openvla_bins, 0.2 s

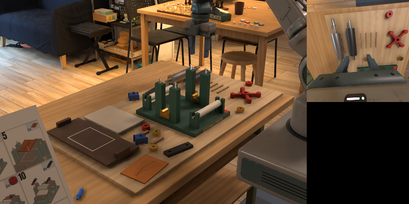R 176 -189 1495, 2 91 41, 74 26 -61, 54. Base. Camera 615, -2 -91 -42

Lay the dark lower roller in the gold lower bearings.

129 142 154 128 128 128 125 128 128 128
